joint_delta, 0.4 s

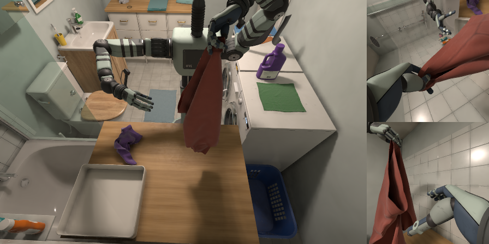R joints 128 76 52 107 -6 -32 -34, 501 -196 1291, -1 91 -42, 82 25 51, 81, tips 13 -11 103, 17 86 105, 3 89 105, -11 90 102. L joints 159 24 72 77 48 -27 -114, 525 50 1544, 86 9 -50, -10 99 0, 0, tips 20 -59 93, 16 -70 108, 5 -28 99, -10 -56 103. Torso joints 839. Base. Camera 983 -41 1821, -58 -2 -81, -4 100 0

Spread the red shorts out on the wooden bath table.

Rt500500500i500503499m500500500r500499500 L500500500500500500501500t498487488i501514499m500502499r500500500 B500500500
